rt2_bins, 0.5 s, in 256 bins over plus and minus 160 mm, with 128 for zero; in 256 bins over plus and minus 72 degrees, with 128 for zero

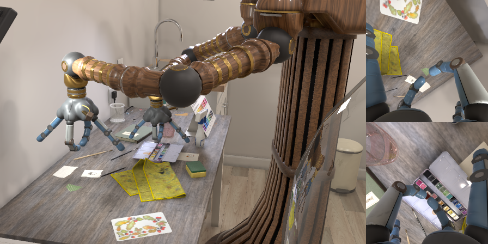R 505 -189 48, -5 -12 -99, 15 98 -13, 9, tips 0 -15 163, 137 0 165, 0 14 164, -136 0 165. L 723 338 219, 0 0 -100, 17 99 0, 20, tips 0 20 163, 146 0 157, 0 -20 163, -146 0 157. Base. Camera 342 1567 749, 3 -95 -33, -100 -4 3

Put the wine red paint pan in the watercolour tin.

0 128 129 117 128 128 128 255 128 128 128 128 128 128 128 128 128 128 128 128 128 128 128 128 128 128 228 128 128 128 128 128 128 128 128 128 128 128 128 128 128 128
